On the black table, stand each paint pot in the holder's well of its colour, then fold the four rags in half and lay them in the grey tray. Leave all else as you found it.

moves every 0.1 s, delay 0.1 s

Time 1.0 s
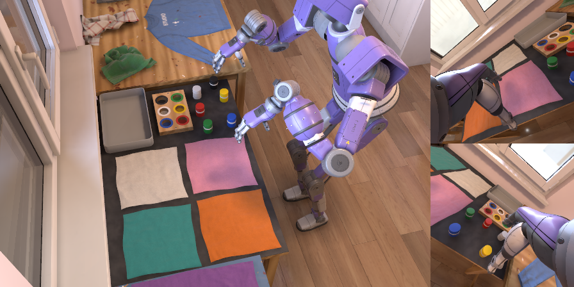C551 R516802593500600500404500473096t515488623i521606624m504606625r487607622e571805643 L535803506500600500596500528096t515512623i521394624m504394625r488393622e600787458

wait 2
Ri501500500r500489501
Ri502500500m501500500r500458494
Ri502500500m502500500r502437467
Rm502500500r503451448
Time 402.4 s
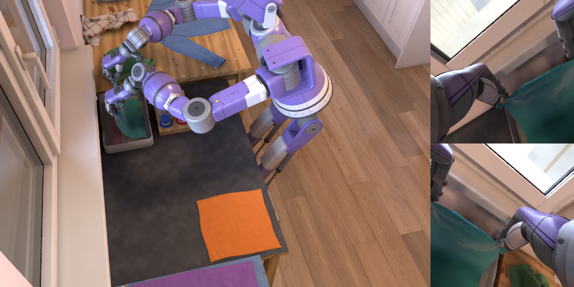C551 R393808582484599497403484480000t513538625i521547625m504548625r487547622e472769648 L403808539484599496597516521000t514462626i521451625m504453625r487453622e488764491

R491513498499500503500 L490512498499500503500
R490513498499500503500 L490513498499500503500
R490512498499500503500 L491513498499500504500
R491513498499500503500 L491513498499500504500
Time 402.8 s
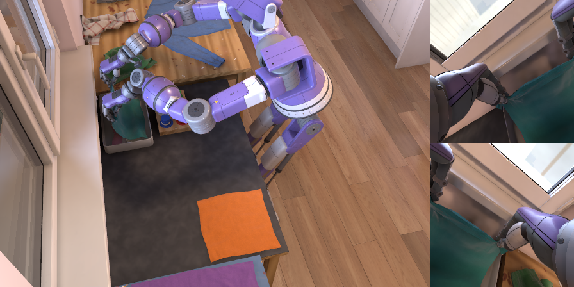C551 R389814581480598496404479480000t513538625i521547625m504548625r487547622e472772646 L399814538480598496596520521000t514462626i521451625m504453625r487453622e488767493

R492513498499500503500 L492513498e499503505
R494512499 L494512499500500502500
R497510499 L496509499
R499507500500500501500 L499508500
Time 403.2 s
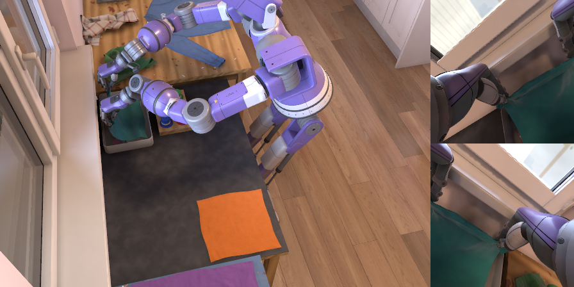C551 R386819580477597495405476480000t513538625i521547625m504548625r487547622e472774644 L396819537477597495595524520000t514462626i521451625m504453625r487453622e487769495

R500504500 L500504500
R501502500500500500500 L502503501
R504502501501500498500 L504502501500500499500
R507503501501500497500 L507504501500500497500
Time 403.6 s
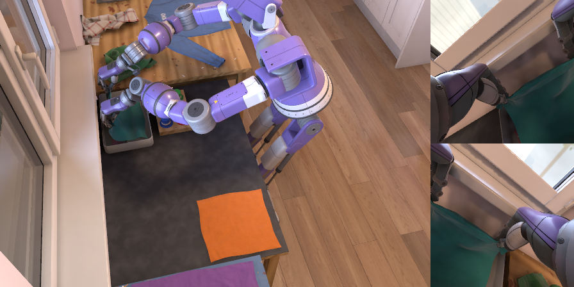C551 R386820580477597495405476480000t513538625i521547625m504548625r487547622e472775644 L396820537477597495595524520000t514462626i521451625m504453625r487453622e488770495

R510505502501500496500 L509505502501500496500
R512507503501500496500 L512506502501500495500
R512506503501500495500 L513506503501500495500
R512506503501500495500 L513507503501500495500
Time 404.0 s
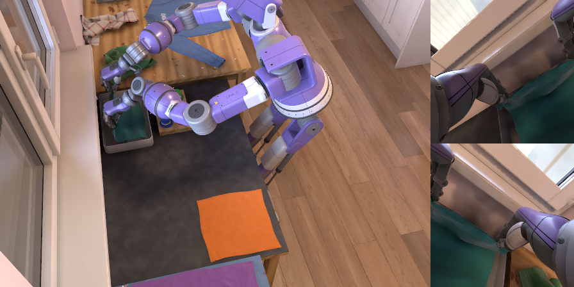C551 R391823581482598496404481479000t513538625i521547625m504548625r487547622e473775645 L400822538482598496596518520000t514461626i521451625m504453625r487453622e488770494

R512507503501500495500 L512507502501500495500
R513509503501500494500 L512507502501500494500
R513508503501500494500 L512508502501500494500
R512509503501500494500 L512509503502500494500
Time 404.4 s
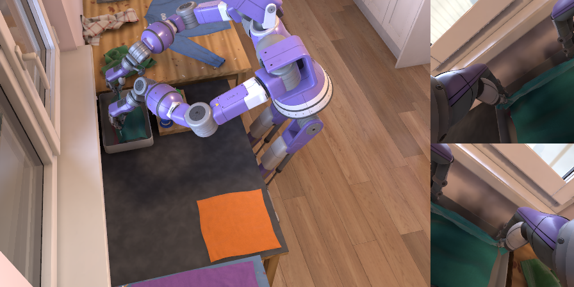C551 R395825582488599498403488479000t513538625i521547625m504548625r487547622e474775646 L405825539489599497597512521000t514461625i521451625m504453625r487453622e489771493

R511509503501500495500 L512509503501500495500
R511509502502500495500 L511510503501500495500e501500499
R510510502502500495500 L510511502501500495500
R509511502501500495500 L509511502501500495500
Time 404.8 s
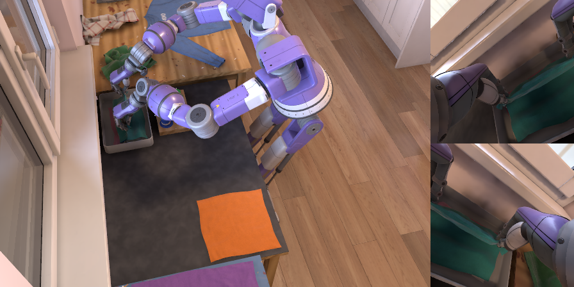C551 R401829584497600500402497479000t513539624i521547625m504548626r487547622e475776647 L411829540497600499598503521000t514461625i521451625m504452625r487453622e490772492

R509512502501500495500e500499501 L509512502501500495500
R508511502501500495500 L507511502501500495500
R505508501 L505508501501500497500
R504506501500500498500 L504506501501500498500
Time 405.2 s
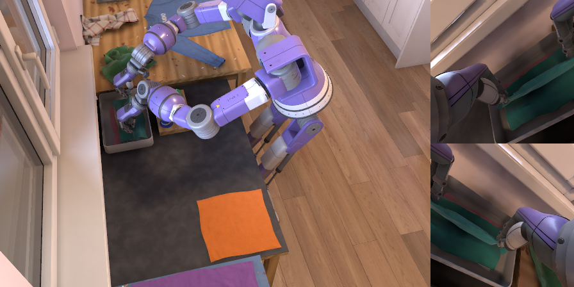C551 R405834584504600501402504479000t513539624i521547625m504548626r487547622e475776647 L414834541504600501598496521000t514461625i521451625m504452625r487453622e490774493

R502504501
R501501500500500499500 L501501500500500499500
hold
R500500500
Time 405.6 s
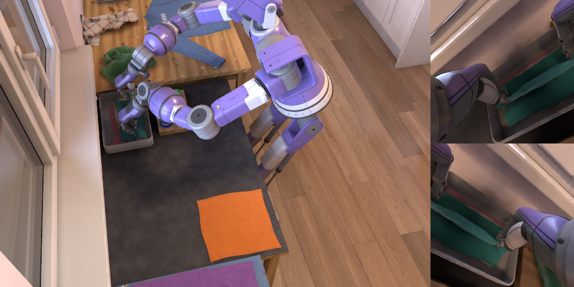C551 R406835584505600501402505479000t513539624i521547625m504548626r487547622e475776647 L415835541506600501598494521000t514461625i521451625m504452625r487453622e491774493

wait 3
R501502500 L501501500
R503504501501500499500 L503503501500500499500
R505506501 L505505501
R506507501500500498500 L506505501500500498500
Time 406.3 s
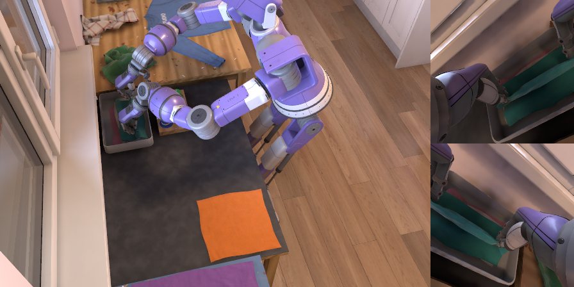C551 R406836585506600501402506479000t513539624i521547625m504548626r487547622e475777647 L416836541506600501598494521000t514461625i521451625m504452625r487453622e491775493

R507508502500500498500 L507506501501500498500
R506508502501500498500 L506506501501500498500
R505509501501500497500 L506507501500500498500
R504509500 L505507501500500497500
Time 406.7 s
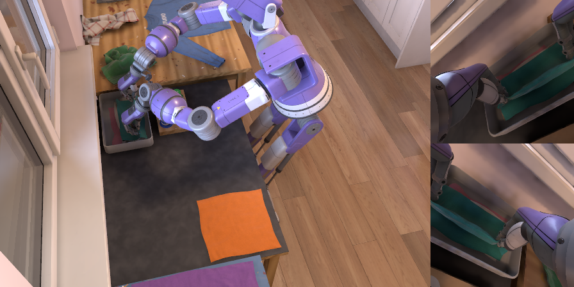C551 R409839585508600502403508479000t513539624i521547625m504548626r487547622e476778648 L418838542508600502597491521000t514461625i521451625m504452625r487453622e491776493

R503508501500500498500 L504507501
R502505501 L502505501501500498500
R501503500500500499500 L501503500
L500501500
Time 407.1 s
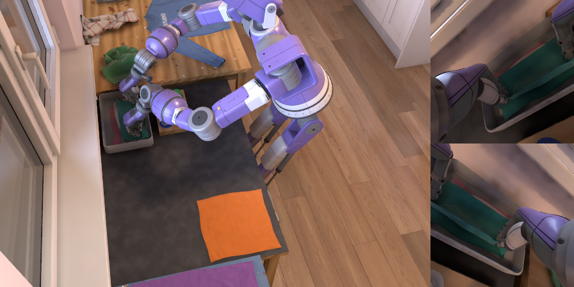C551 R410842586511599502403512479000t513539624i521547625m504548626r487547622e476779647 L420841542512599503597488521000t514461625i521451625m504452625r487453622e492777493

R500501500
hold
hold
Rt508540478i497479488m501489493r500502500 L501500500t507458476i497522488m501511493r500498500
R501500500t505520490i499497497m500501497r500508500 Lt504478490i499506496m500499498r500491501
